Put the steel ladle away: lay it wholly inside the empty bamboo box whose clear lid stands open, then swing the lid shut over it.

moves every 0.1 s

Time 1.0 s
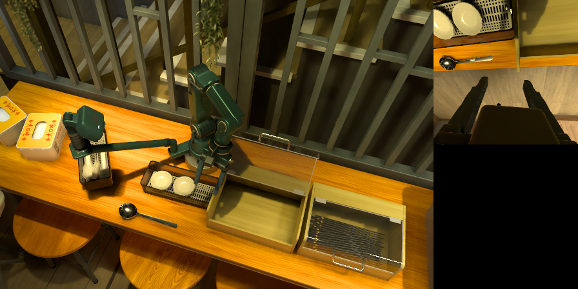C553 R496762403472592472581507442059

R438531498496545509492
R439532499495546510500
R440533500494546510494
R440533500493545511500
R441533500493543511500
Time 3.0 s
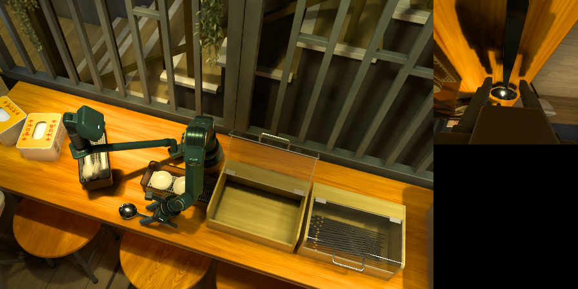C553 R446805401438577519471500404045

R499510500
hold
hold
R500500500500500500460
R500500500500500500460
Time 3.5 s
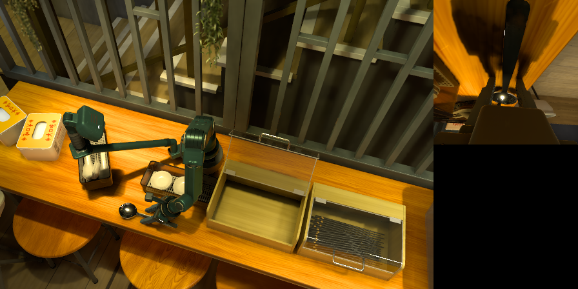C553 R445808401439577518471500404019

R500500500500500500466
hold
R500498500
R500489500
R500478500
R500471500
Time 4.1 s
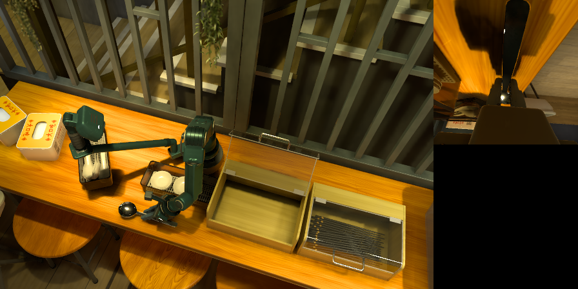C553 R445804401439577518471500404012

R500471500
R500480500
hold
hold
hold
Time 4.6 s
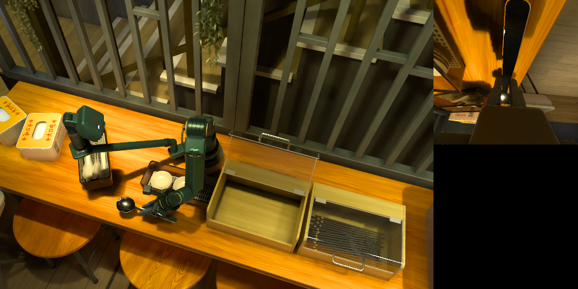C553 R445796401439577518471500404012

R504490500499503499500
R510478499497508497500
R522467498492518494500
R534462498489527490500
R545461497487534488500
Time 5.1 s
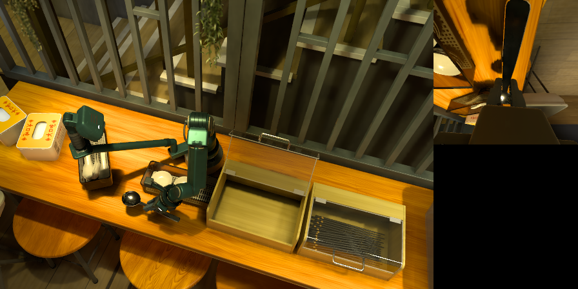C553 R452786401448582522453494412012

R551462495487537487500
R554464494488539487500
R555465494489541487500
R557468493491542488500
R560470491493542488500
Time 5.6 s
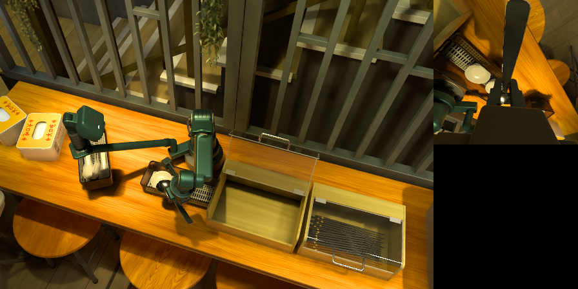C553 R476769399482595527410495456012

R562475490494542488500
R564481489496542489500
R564490489498544489500
R564499490499545489500
R560508493501546488500
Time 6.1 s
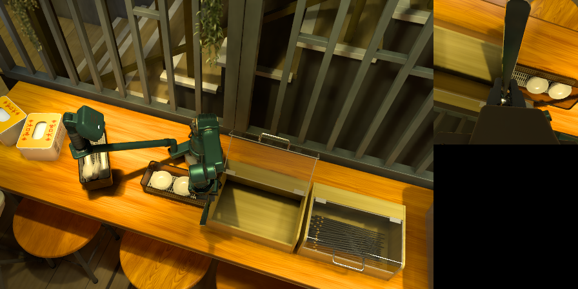C553 R505762394515597522403510521012

R556516495502547488500
R551522497505548487500
R547527499506548487500
R543531500508548487500
R540535501510548487500
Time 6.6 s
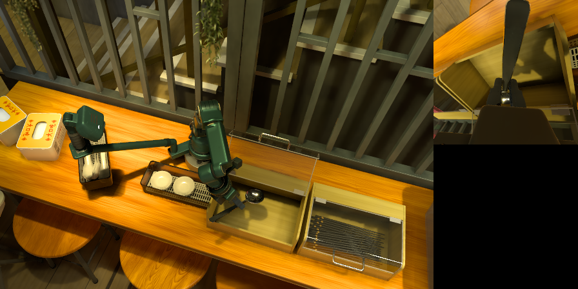C553 R527770393542591508439522576012

R539540502512548486500
R537544503513547486500
R532549504513544486500
R526552504513539488500
R517550503511530491500
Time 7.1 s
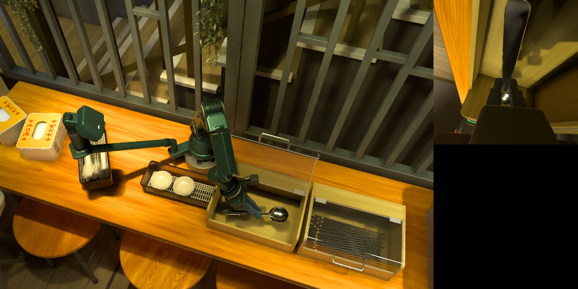C553 R545791394560578485514508599012

R510544502508520495500
R504533501504511498500
R501522501502505499510
R499512501
hold
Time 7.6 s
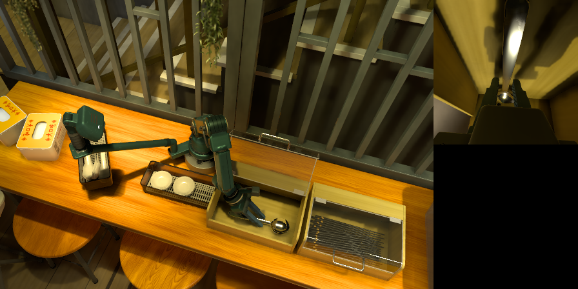C553 R548805395561577479532500595022

hold
hold
R500500500
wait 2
R501488501499498500500
R501473502496494500500
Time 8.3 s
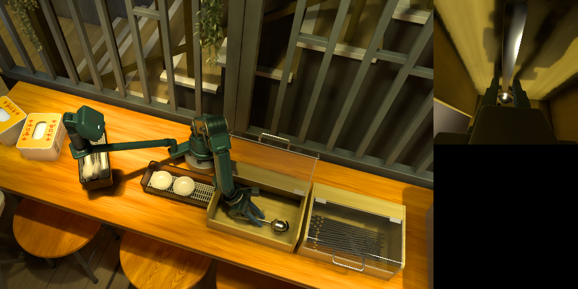C553 R548805395561577479532500595022

R502457504491484501500
R502447506486474502500
R502442509480463504500
R502442511475456504500
R503445513472452505500
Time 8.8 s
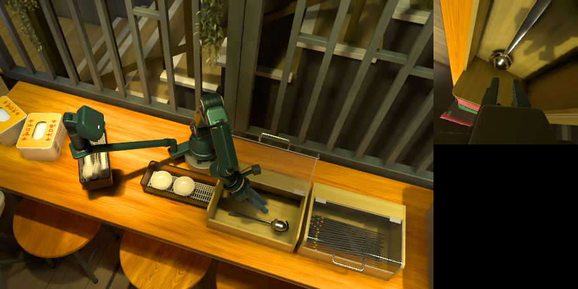C553 R549784398565575487497520598022

R503447514470450505500
R503448514469450506500
R502449514467450505500
R502447515466451505500
R503445516465451505500
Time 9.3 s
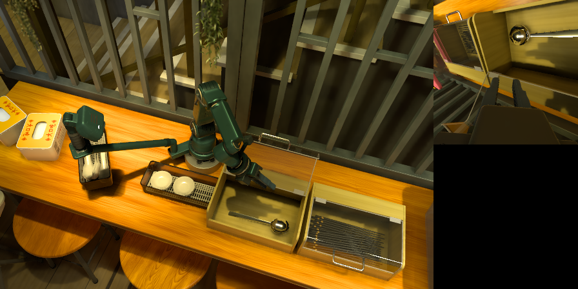C553 R550760404563578500432555549022

R504443519463453505500
R505444521461454504500
R506448525460457504500
R507455529459459503500
R507464532459462502500
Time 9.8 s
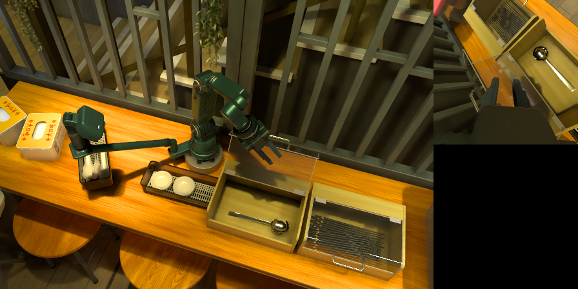C553 R552733415558581493427548452022

R507472533459465500500
R507480532463471499500
R507486529466477497500
R506493526471482497500
R505499523475485497500
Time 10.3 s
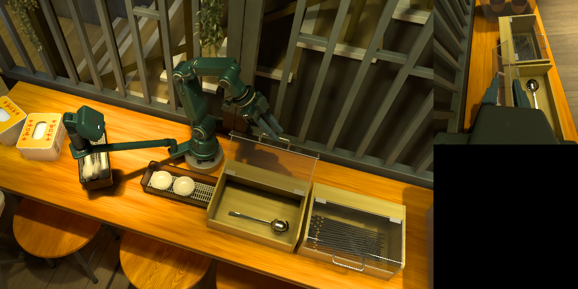C553 R554724428566571474458506409022

R504502517482489497500
R503501510490494498500
R501501504
hold
hold
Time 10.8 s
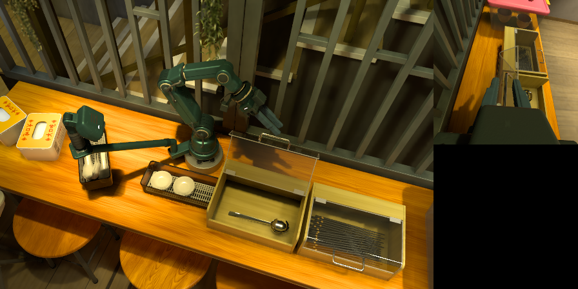C553 R555725433570564469467491406022

hold
R499506499
R499513498
R499519497
R499521497
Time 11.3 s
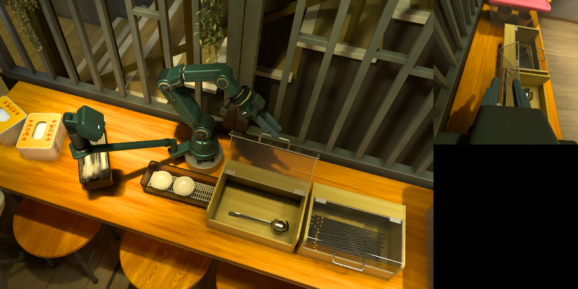C553 R555730432570564470467491406022

R499518498
R499513498
hold
R500503500
hold
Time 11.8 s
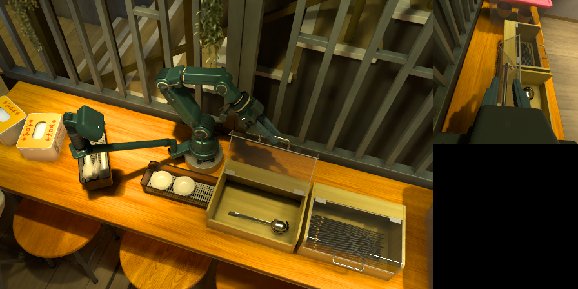C553 R555734432570564470467491406022

R500500500500500500478
hold
hold
hold
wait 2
R496498492
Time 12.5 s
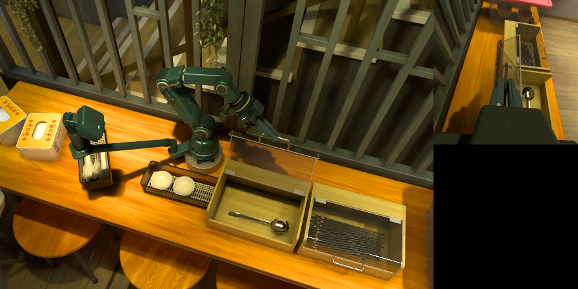C553 R555734431570564470467492406006

R493495483501500500500
R491494476502500500500
R490495473502500500500
R490496471502500499500
R488498466503500499500
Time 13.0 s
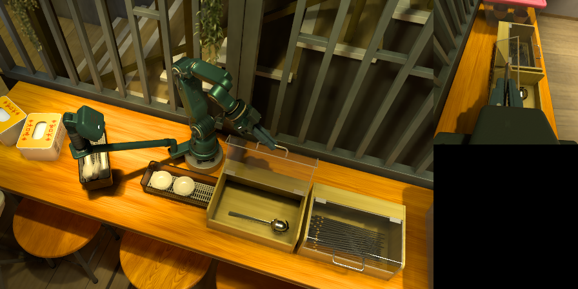C553 R552731422571564472467495406006

R486500461503500499500
R484504455504500499500
R483509452504500499500
R482515450505500498500
R482521450506500498500
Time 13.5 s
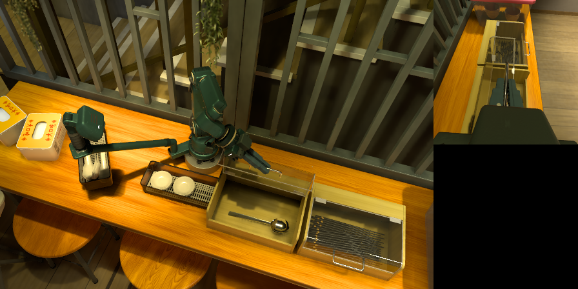C553 R544734400574564477468504405006

R483527452506501498500
R484532455507500498500
R485537459507500498500
R487541463509501498500
R488545468510501497500
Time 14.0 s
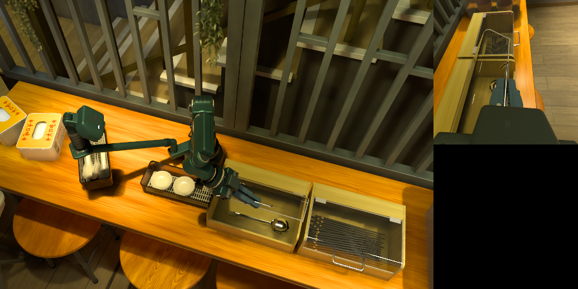C553 R537750381576563486469517407006

R490549473511501497500
R492552478512501497500
R494554484514501496500
R496555489515501496500
R498554495516501496500
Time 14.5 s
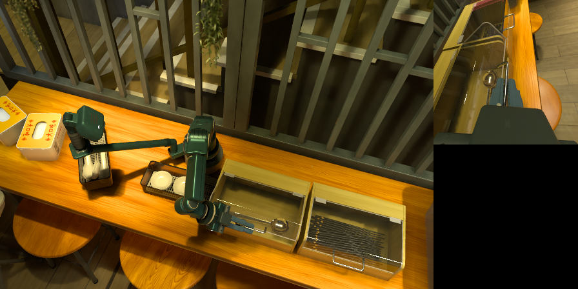C553 R534773373581558498471538412006

R500550500516500496500
R501542503514500497500
R501533505511500497500
R501523504508501498500
R501515503506501499500
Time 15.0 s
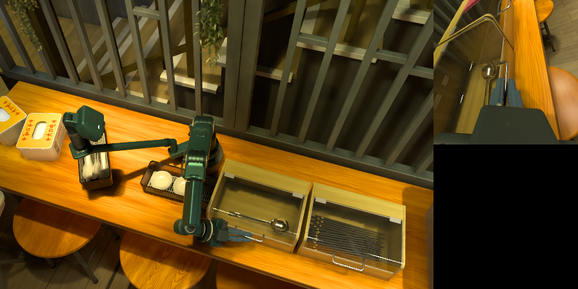C553 R535789374585552509474556421006

R500508502
hold
R500501500
hold
R500500500500500502500
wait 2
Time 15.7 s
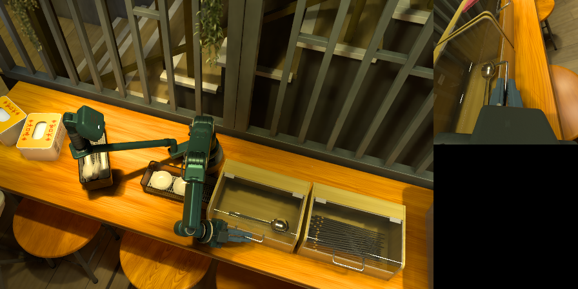C553 R535790374585552510474557422006

R500500500501500501510
R500500500501500501508
hold
hold
R499497498499500500500
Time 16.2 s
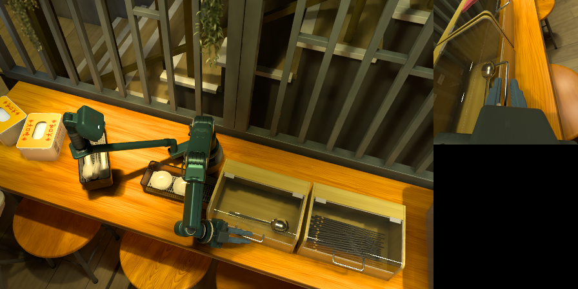C553 R535790374585553510473558423014

R496487493498500501500
R493474491495500502500
R489461493489500504500
R487452498483500505528
R486448502480500507500
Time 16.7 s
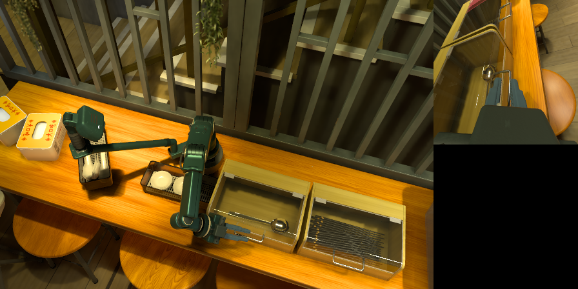C553 R532778372582557503471546416019

R486450504480500507540
R488457504482500507538
R491469503486500505500
R496483502492500503500
hold
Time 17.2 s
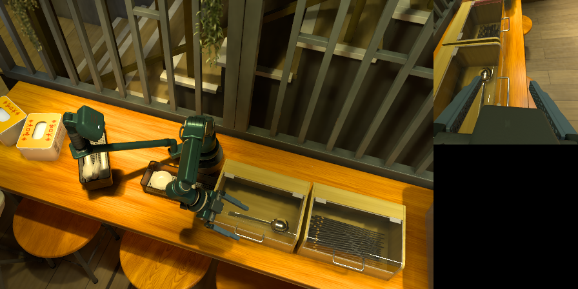C553 R527760373577563487468521408080

hold
R500500500
hold
hold
hold
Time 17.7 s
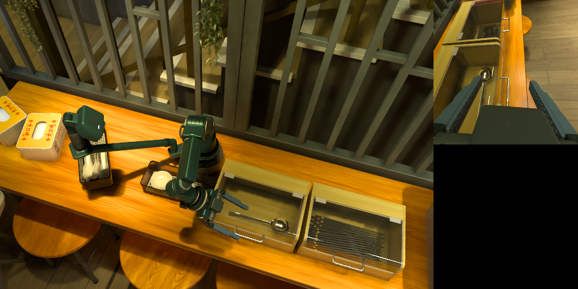C553 R527760373576563487468520408080

hold
hold
hold
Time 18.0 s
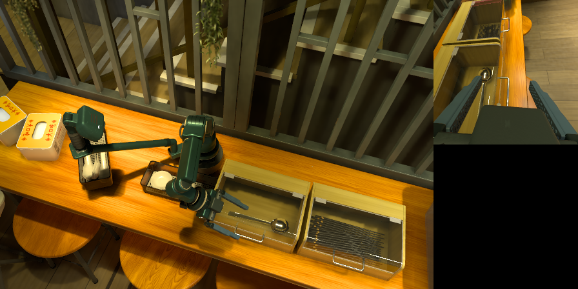C553 R527760373576563487468520408080

hold
hold
hold
hold
hold
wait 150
done
